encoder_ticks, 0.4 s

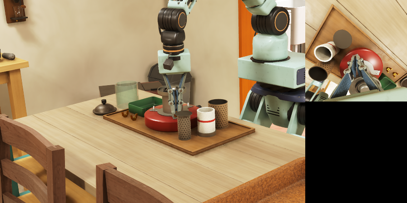R joints 2 39 15 89 -15 57 -35, 562 62 84, -4 -7 -100, 80 -60 1, 3. Torso joints 349. Base. Camera 1494 1187 547, -57 -77 -29, -79 61 -7
2073,2490,2220,3060,1874,2696,1654,3,349,0,0,2048

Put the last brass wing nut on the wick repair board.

2164,2503,2347,3067,1788,2707,1160,0,349,0,0,2048
